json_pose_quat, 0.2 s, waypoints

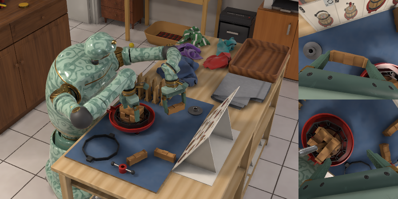R 456 -121 147, 4 9 -100, 85 -53 -1, 110. L 603 70 105, 23 -12 -97, -50 -86 -1, 99. Base. Camera 1235 -1454 1297, -37 73 -57, 89 46 1
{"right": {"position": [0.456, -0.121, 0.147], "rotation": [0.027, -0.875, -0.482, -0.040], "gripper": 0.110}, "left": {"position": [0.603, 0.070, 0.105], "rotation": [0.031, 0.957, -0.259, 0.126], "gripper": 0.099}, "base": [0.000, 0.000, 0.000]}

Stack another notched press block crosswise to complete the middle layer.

{"right": {"position": [0.477, -0.150, 0.142], "rotation": [0.009, -0.933, -0.360, -0.017]}, "left": {"position": [0.561, 0.075, 0.116], "rotation": [0.044, 0.925, -0.358, 0.122], "gripper": 0.089}}
